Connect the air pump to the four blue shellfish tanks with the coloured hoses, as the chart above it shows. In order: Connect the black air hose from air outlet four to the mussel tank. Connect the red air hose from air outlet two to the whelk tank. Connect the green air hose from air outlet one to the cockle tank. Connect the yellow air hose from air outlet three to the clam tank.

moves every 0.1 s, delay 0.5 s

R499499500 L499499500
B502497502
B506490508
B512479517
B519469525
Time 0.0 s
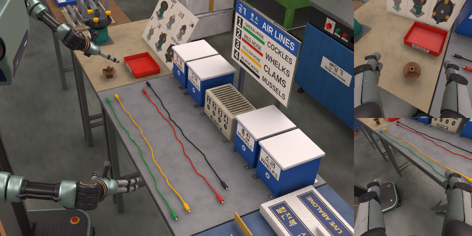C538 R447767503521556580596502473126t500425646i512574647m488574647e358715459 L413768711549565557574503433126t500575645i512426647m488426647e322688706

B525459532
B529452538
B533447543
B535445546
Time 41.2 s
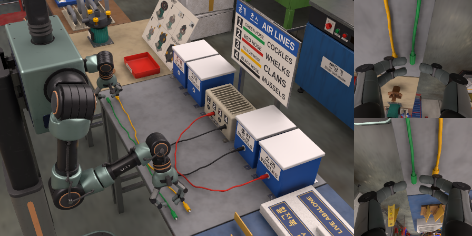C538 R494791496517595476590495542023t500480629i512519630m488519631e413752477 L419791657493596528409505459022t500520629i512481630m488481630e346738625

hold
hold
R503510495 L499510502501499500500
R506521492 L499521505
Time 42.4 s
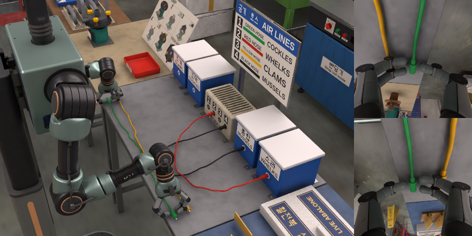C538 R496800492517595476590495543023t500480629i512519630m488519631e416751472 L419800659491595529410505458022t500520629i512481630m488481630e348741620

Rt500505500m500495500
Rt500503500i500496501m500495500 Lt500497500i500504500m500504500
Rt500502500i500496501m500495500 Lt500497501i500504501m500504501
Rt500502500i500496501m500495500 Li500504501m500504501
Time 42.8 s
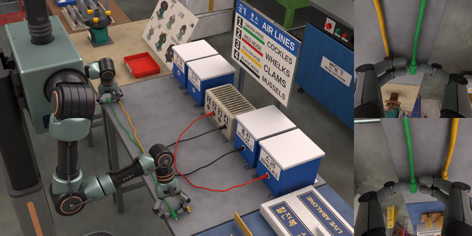C538 R496800492517596476590495543022t500480629i512519630m488519631e416751471 L420800659492595529409505458022t500520629i512481630m488481630e348741620

Rt500498500i500496501m500501500 Lt500502500i500504500m500499500
R499501499i500496501m500501500 Li500505500
Rt500502499i500499500m500497499 Li500505500
Rt500510495i500496498m500491496 Li500505500
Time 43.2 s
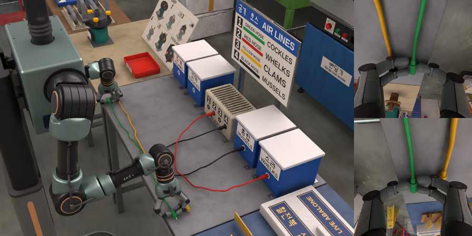C538 R496800493517596476590495543012t500485629i512514630m488514631e416751471 L420800659492595529409505458012t500515629i512485630m488487630e348741620

Rt500516490i500492495m500487493 Lt500496499i500501500m500502500
Rt500516490i500489494m500486492 Lt500490495i500505497m500507497
Lt500484491i500509494m500512494
Rt500516490 Lt500484490i500511493m500512493
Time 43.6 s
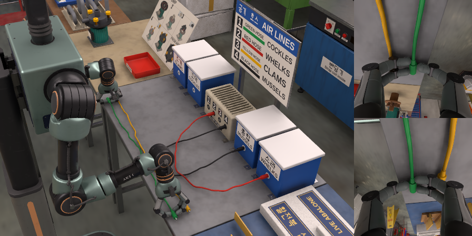C538 R496800493517596476590494543011t500484630i512510630m488513631e416751471 L420800659492595529409505458011t500516629i512489630m488487630e348741620

Ri500489494m500485492 L499499499i500513493
R499496499 L499496499m500513493
R500491500 L500491499
R504479502500497500500t500515490i500489494m500486492 L504478501500503499500t500487492i500511494m500511494
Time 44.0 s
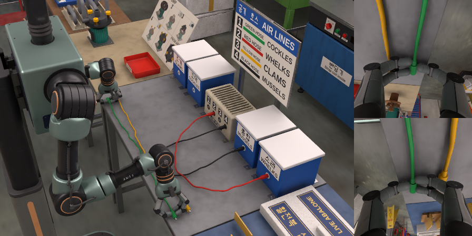C538 R496800493517596476590495543007t500487629i512510629m488512631e416751471 L420800659492595529410505458008t500514629i512490630m488488630e348741620

R509469504500493500500t500512493i500492496m500488494 L511466503499508498500t500488494i500509495m500510495
R517463509500488500500 L523461507499513496500
R524463513500485500500 L535464509498516496500t500487493i500510494m500511495
R531474517500482500500i500491496 L546476511498518496500t500488493
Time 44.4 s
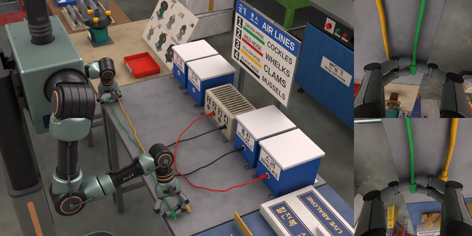C538 R496799492517596476590495543007t500487629i512510630m488512631e416751471 L419799659492595529410505458007t500514629i512490630m488488630e348741620

R535487519499481500500 L552489511498518496500
R537494521499481501500 L556495508498519495500
R537495522500481500500 L558495504499519495500
R534496523500481500500 L556496499499519495500t500487491i500512493m500512493
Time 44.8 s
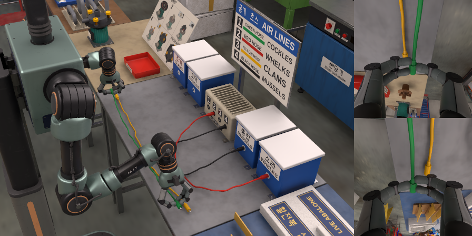C538 R501787495520596478584495553007t500487630i512510630m488512631e420752472 L426786661499596529405508470007t500513629i512490631m488488631e348737628

R533496525500481500500 L557495494499519495500t500485490i500513492m500514492
R532495526500481500500 L555495489499519495500t500484489i500514491m500515492
R531495527500481500500t500513491i500490494m500487493 L554495485499519495500
R530496529500481500500t500512492i500491495m500488494 L554496480498519495500t500487491i500511493m500512493
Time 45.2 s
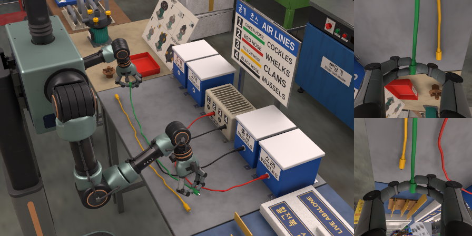C538 R516781504524596483568496574007t500487630i512510630m488512631e434753479 L448781665512596524401513495007t500513629i512490631m488488631e365743629

R528496531500481499500 L552496476498519495500t500487492m500512494
R525496532500481499500t500513492m500487493 L548495471498518495500t500486491i500512493m500513493
R523495534500481500500m500488493 L545495467499518494500
R520496535500481500500t500512492 L542496464499518495500t500488493i500510494m500511494
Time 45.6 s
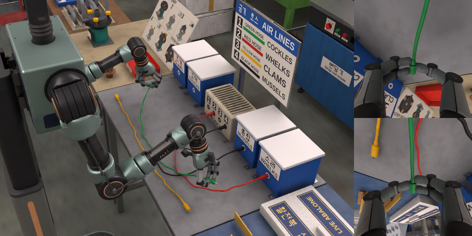C538 R530780515528596490545497589007t500487630i512510630m488512631e445752487 L472780662523596517404519522007t500513629i512490631m488488631e386747623

R517497536500482500500t500514491i500490494m500487492 L541497462498519495500
R514497539500481500500t500513492m500487493 L540497459498519495500
R511497540500481500500t500512492i500491495m500488493 L538497457498518495500
R505498541500481500500t500513492m500487493 L535498454498518495500
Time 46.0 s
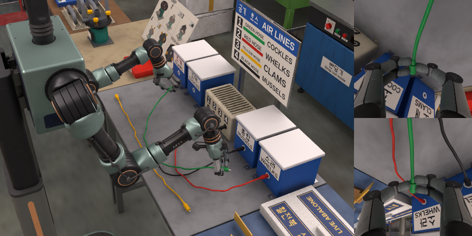C538 R542779529529596497519497598007t500487630i512510630m488511632e455748497 L494779652533594507415527546007t500513630i512490631m488488631e404745615

R501498540500482500500t500515491i500489494m500486492 L531498453498518495500
R497498540500482500500t500512492i500491495m500488493 L528499451498518495500
R495498536500483500500 L525498455499517496500t500487492i500511493m500512494
R494499530501486500500t500513492 L521499463499514496500t500488493i500510494
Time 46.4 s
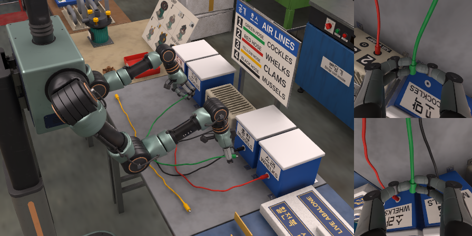C538 R549778545528596504492498600007t500487630i512510630m488511632e462742507 L512778635539592495432533566007t500513630i512490631m488488631e416742607

R495498522501490499500 L515498473499510497500
R497499511500495499500 L507499486499505498500m500511494
R498498504500498500500 L502498495
hold
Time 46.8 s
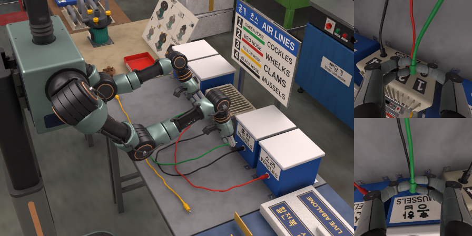C538 R550778561526596511467498594007t500487630i512510631m488512632e466737516 L525778616542589482453538580007t500513630i512490631m488488631e426738599

hold
hold
hold
R499499499 L498500500
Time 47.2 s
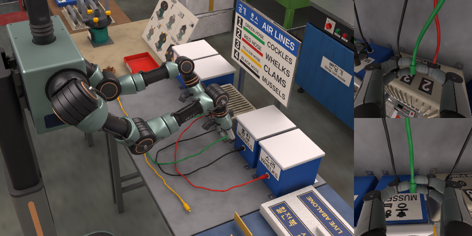C538 R549778569525596514455498589007t500487630i512510631m488512632e466734521 L531778606543587476465541584007t500513630i512490631m488488631e431734595

R499499498 L497500501
hold
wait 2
B500503500
B500512500
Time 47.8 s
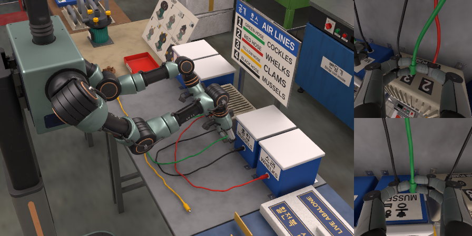C538 R548778569524596514455498589007t500487630i512510631m488512632e466734521 L531778606543587476464541584007t500513630i512490631m488488631e431734595

B500526500
B500540499
R496498506 B500551499
B500560500
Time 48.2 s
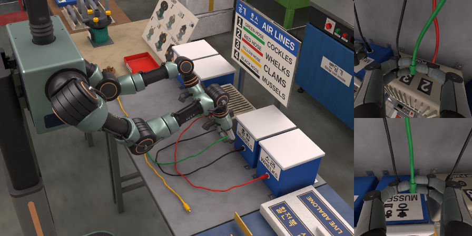C538 R549778569524596514455498589007t500487630i512510631m488512632e466734521 L531778607543587476464541584007t500513630i512490631m488488631e430734595

B500564500
B500564499
B500563499
B500560499
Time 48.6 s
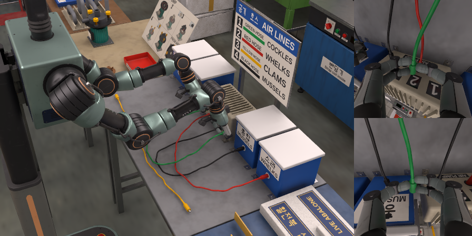C538 R544778578524596515455497589007t500487630i512510631m488512632e462734529 L526778616542587476464540584007t500513630i512490631m488488631e427734603

B500551500
B500542500
B500530500
B500515500
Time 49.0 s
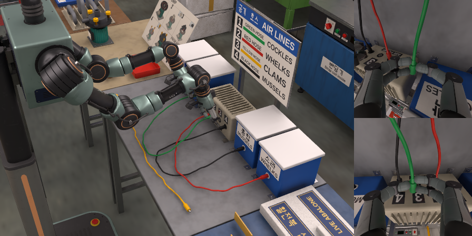C538 R532778603525596514455498590007t500487630i512510631m488512632e451734552 L515778641543587476465541584007t500513630i512490631m488488631e416734626

hold
hold
hold
hold
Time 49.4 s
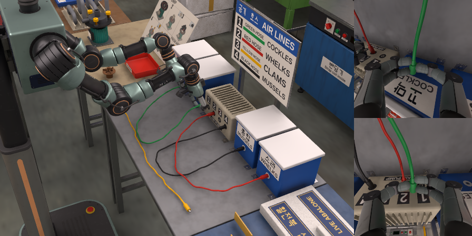C538 R524778622525596514456499590007t500487630i512510631m488512632e442734572 L506778660543587475465541584007t500513630i512490631m488488631e407734646

hold
hold
hold
hold
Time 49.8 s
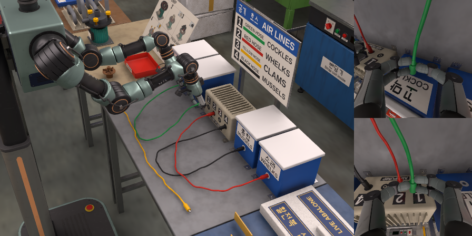C538 R523778622524596514456498590007t500487630i512510631m488512632e440734575 L506778660543587476465541584007t500513630i512490631m488488631e405734649

hold
hold
hold
hold
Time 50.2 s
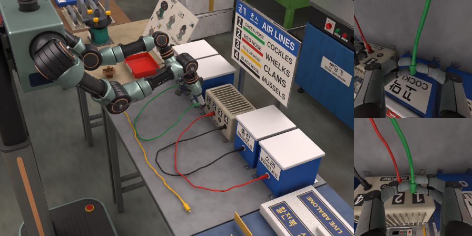C538 R523778623525596514456498590007t500487630i512510631m488512632e440734575 L505778661543587476465541584007t500513630i512490631m488488631e405734649

hold
hold
R499510503 L502509496
R500520507 L506520494
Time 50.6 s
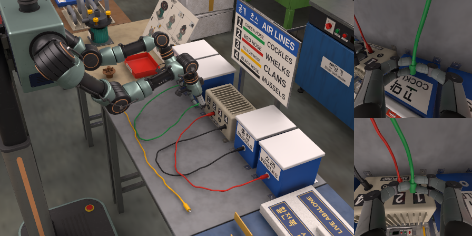C538 R523778623524596514456498590007t500487630i512510631m488512632e440734575 L505778661543587476465541584007t500513630i512490631m488488631e405734649

R500525508500499500500 L507524493
R500520507i500490494m500487492 L506519494t500487492i500511494m500512494
R499512504i500491495m500487493 L503511496m500511494
Lt500488492
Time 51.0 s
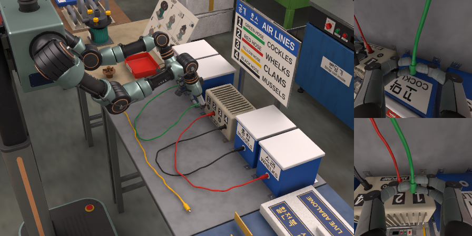C538 R523778623525596514456498590007t500487630i512510631m488512632e440734575 L506778661543587476465541584007t500513630i512490631m488488631e405734649

hold
hold
hold
hold
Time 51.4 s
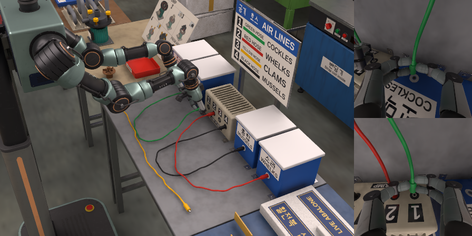C538 R524788626524596514455498589007t500487630i512510631m488512632e441733576 L509787658542587475465541584007t500513630i512490631m488488631e407733650

hold
hold
hold
hold
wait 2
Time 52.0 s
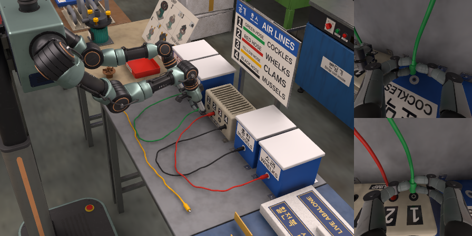C538 R523788627524596515455498589007t500487630i512510631m488512632e441733576 L509788658543587476465541584007t500513630i512491632m488488631e407733650

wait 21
R501498501 L501498502500499500500
R504498503 L504497505500498500500
R506498504 L506497506
R506499503 L506498505500499500500
R505499502 L505498504
R504498502 L504498503
R504498502 L504498502
R504498502 L504499502
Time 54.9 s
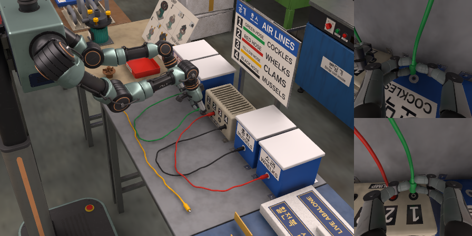C538 R524788627524596514455498589007t500487630i512510631m488512632e442732576 L509787659543587476464541584007t500513630i512491632m488488631e408732650

R506498503i500490494 L506498502t500486491i500512492m500512493
R508498503t500515490i500489493m500485491 L508498503500500501500t500484490i500513492m500514493
R510497504500499500500t500517489i500488493m500484491 L509498504t500483489i500514491m500515492
R511497505t500517488i500487492m500484490 L511498505
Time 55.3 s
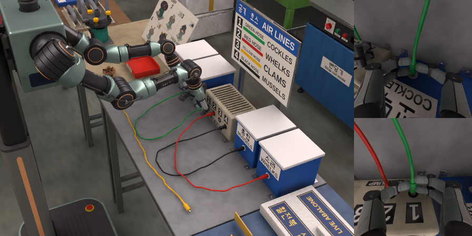C538 R527788629524596514455498589007t500487630i512510631m488512632e445730577 L512787661543587476463541583007t500513630i512491632m488488631e410729653

R513497505500500500500 L512498505500500500500
R514497506 L513497506i500514490
L511498505
hold
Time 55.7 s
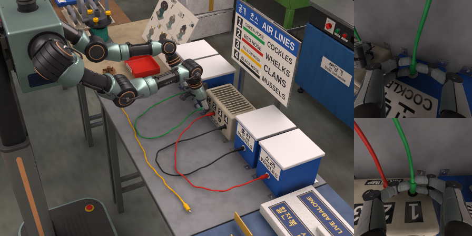C538 R528788629524596514455498589007t500487630i512510631m488512632e448727577 L513787662542588476463541583007t500514630i512491632m488488631e413726655

hold
R507497502501500498500 L506497503
R503497501 L502498501501500498500
R500498499501500498500 L499498500501500498500
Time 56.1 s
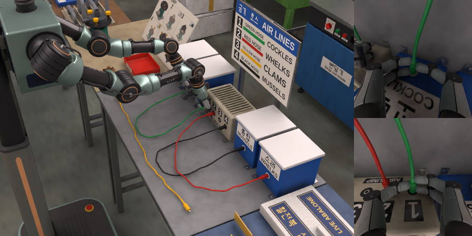C538 R529788630522597513454498589007t500487630i512510630m488512631e452723578 L515787662540588475462541583007t500514630i512491632m488488631e416721657

R498498499501500498500 L497498499501500498500
L497498499
hold
Lt500486491i500512492m500513494
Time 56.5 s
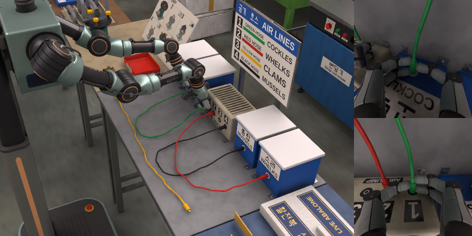C538 R529788630523596514454498589007t500487630i512510630m488512632e451724578 L515787662541588476462541583007t500514630i512491632m488488631e416722657

Lt500487492i500511493m500512494
hold
Rt500516489i500488493m500485491
Rt500514490i500490494m500487492 Lt500488493i500509494m500510495
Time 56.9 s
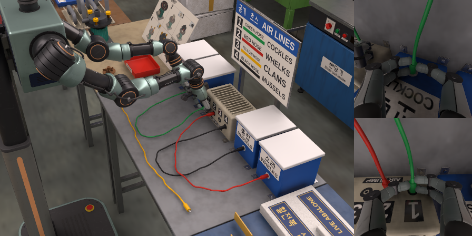C538 R529788630524596515454498589007t500487630i512510630m488511632e448728577 L515787662543587477463540583007t500513630i512491632m488488631e413727654

R499498499t500506495i500498497m500495496 L499498499t500496496i500502496m500503497
R499496499t500497498i500506499m500504498 L499497499t500504499i500493498m500496499
R499493499t500493500i500509501m500508499 L499493499t500507501i500490499m500493500
R496485496500502500500t500492500i500509501m500508499 L494485502500498500500t500508501i500490499m500492500
R490476489500505500500t500494501 L486476507500494501500t500505500i500494500
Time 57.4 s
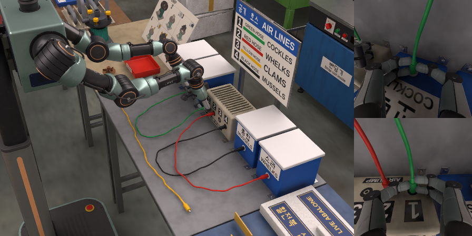C538 R529788630525596515454498589007t500487630i512510630m488511632e447728577 L514787662543587477463540584007t500514630i512491632m488488631e412727654

R487472477500509500500t500498500i500503500m500502500 L476473515501490502500t500501499i500498500m500498500
R485475465500515500500 L468476523502485504500
R486485457500519500500 L461485529502481505500
R488494454500520500500i500499500 L459493531501480505500
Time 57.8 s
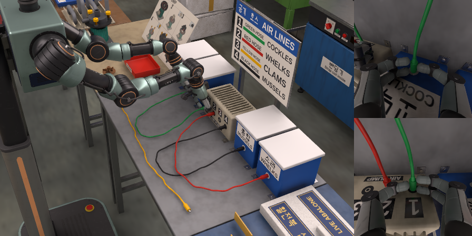C538 R529786630525596515454498589015t500483629i512515630m488516630e447728577 L515786662543587477463540583016t500518630i512484630m488484630e413727654

R488499454500520500500 L456498530501480504500
R486500456500520500500 L453498529502481505500
R483500458500520500500 L450498524502481505500
R481499458500520500500 L449497520502480505500
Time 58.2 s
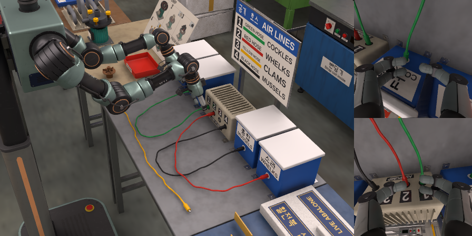C538 R524776619527596511469498595023t500479629i512520631m488519630e441734575 L504776670543589486448538576022t500520629i512480630m488481631e406734651

R481499458500520500500 L450498515502480505500
R483499458500520500500 L453497511502480505500
R485500458500520500500 L456498510502480505500
R486500458500520500500 L459498508501480505500
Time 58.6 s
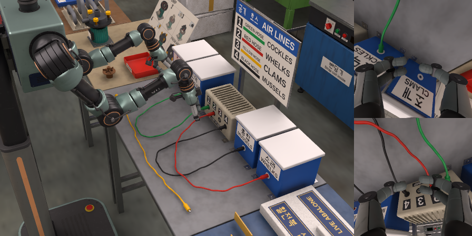C538 R519776600530595504497497600023t500479629i512519631m488519630e434742566 L486775682539592499426532559022t500520629i512481630m488481631e394742651

R486500457500520500500 L461498507501480505500
R487499457500519500500 L462497506502480505500
R487499456500519500500 L462497506502480505500
R488499456500520500500 L463497504502481505500
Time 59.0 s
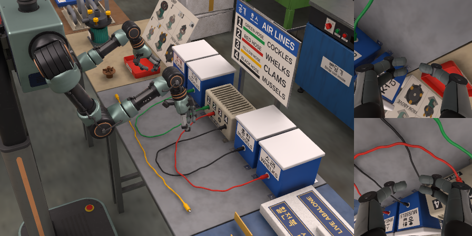C538 R512776583530595496525496597023t500480629i512519631m488519630e428748556 L466774688532594511411526537022t500520629i512481630m488481631e382748650

R488499455500520500500 L463498502502480505500
R488500456500520500500 L464498499502480505500
R487502456501519500500 L464498496502481505500
R486506456501519500500 L464498493501481504500
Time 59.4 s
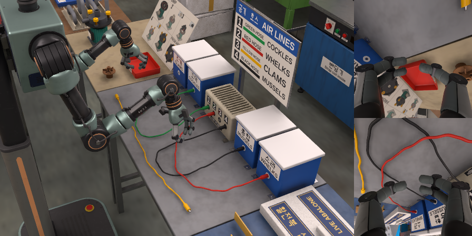C538 R507776565528595488551496586023t500480629i512519631m488519630e425750542 L450773692522595521403520510022t500520629i512481630m488481631e373751647

R486509461500517500500 L467498492501483504500
R488511468500514500500 L472499493501486504500
R492509479500509500500 L481500496501491503500
L490500499
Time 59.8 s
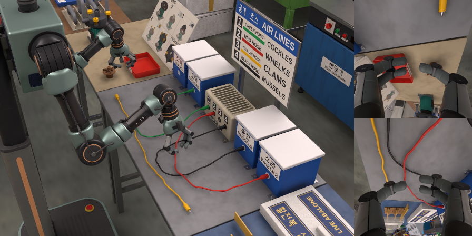C538 R502776547524595481574495567023t500480629i512519631m488519630e425749522 L434773692508596528403514482022t500520629i512481630m488481631e367752644

R498500499
hold
hold
hold
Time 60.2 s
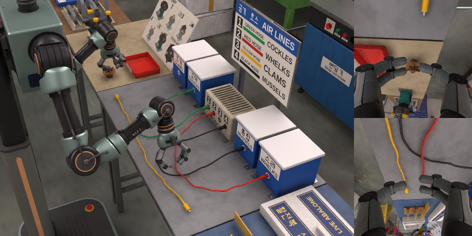C538 R497780531519595476587495549023t500479629i512519631m488519630e423741501 L421772689497595530408509461022t500520629i512481630m488481631e362752638

B500499500
B499491500
B498476500
B496460499
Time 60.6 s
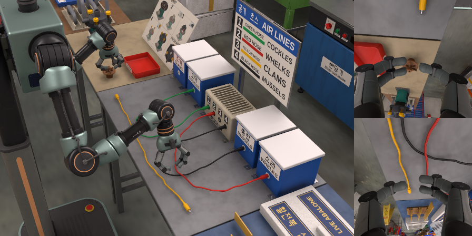C538 R497781530518595476588495548023t500479629i512519631m488519630e423740498 L420772689496595530409509460022t500520629i512481630m488481631e361752636

B495450499
B495446498
B496453499
B497466499
B498485500
